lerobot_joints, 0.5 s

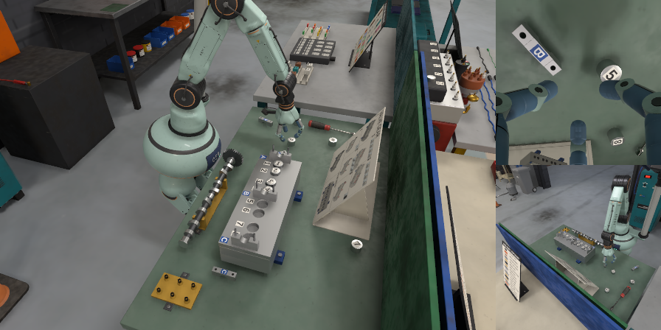R joints -12 15 131 17 22 -67, 349 115 100, 7 16 -99, 44 88 17, 49, tips 0 -32 147, 28 16 147, -28 16 146. Torso joints 266. Base. Camera 584 -1019 945, -26 70 -66, 94 33 -2
{"j1.pos": -12.2, "j2.pos": 14.5, "j3.pos": 130.9, "j4.pos": 17.2, "j5.pos": 21.5, "j6.pos": -67.4, "grip.pos": 34, "thumb_x.pos": 0.0, "thumb_y.pos": -32.2, "thumb_z.pos": 146.7, "index_x.pos": 28.1, "index_y.pos": 16.3, "index_z.pos": 146.7, "middle_x.pos": -28.0, "middle_y.pos": 16.0, "middle_z.pos": 146.3, "t1.pos": 265.8, "forward.pos": 0.0, "left.pos": 0.0, "turn_left.pos": 0.0}

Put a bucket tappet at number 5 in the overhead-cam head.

{"j1.pos": -17.4, "j2.pos": 22.5, "j3.pos": 128.9, "j4.pos": 37.8, "j5.pos": 14.9, "j6.pos": -89.2, "grip.pos": 34, "thumb_x.pos": 0.0, "thumb_y.pos": -31.9, "thumb_z.pos": 146.7, "index_x.pos": 27.8, "index_y.pos": 16.4, "index_z.pos": 146.7, "middle_x.pos": -28.1, "middle_y.pos": 16.0, "middle_z.pos": 146.3, "t1.pos": 265.8, "forward.pos": -0.1, "left.pos": -0.2, "turn_left.pos": 0.0}
